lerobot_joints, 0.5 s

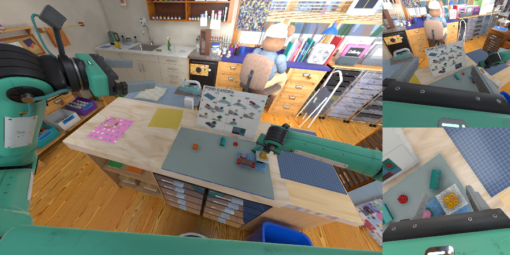R joints 72 61 -93 113 -136 78 98, 583 -380 120, 39 -30 -87, -61 -79 0, 80. L joints 57 51 -16 140 -109 72 21, 485 169 552, 72 -65 -26, -69 -70 -17, 110. Torso joints 822. Base. Camera 137 4 696, 71 4 -70, 6 -100 0
{"right_j1.pos": 72.0, "right_j2.pos": 61.4, "right_j3.pos": -92.9, "right_j4.pos": 112.6, "right_j5.pos": -136.0, "right_j6.pos": 78.5, "right_j7.pos": 97.8, "right_grip.pos": 73, "left_j1.pos": 56.9, "left_j2.pos": 51.1, "left_j3.pos": -15.8, "left_j4.pos": 140.0, "left_j5.pos": -109.3, "left_j6.pos": 71.9, "left_j7.pos": 21.2, "left_grip.pos": 100, "t1.pos": 822.1, "forward.pos": 0.0, "left.pos": 0.0, "turn_left.pos": 0.0}

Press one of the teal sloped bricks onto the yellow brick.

{"right_j1.pos": 72.4, "right_j2.pos": 54.7, "right_j3.pos": -89.9, "right_j4.pos": 104.8, "right_j5.pos": -131.3, "right_j6.pos": 90.3, "right_j7.pos": 114.0, "right_grip.pos": 73, "left_j1.pos": 56.9, "left_j2.pos": 51.1, "left_j3.pos": -15.7, "left_j4.pos": 140.0, "left_j5.pos": -109.3, "left_j6.pos": 71.9, "left_j7.pos": 21.2, "left_grip.pos": 100, "t1.pos": 822.3, "forward.pos": 0.0, "left.pos": 0.0, "turn_left.pos": 0.0}
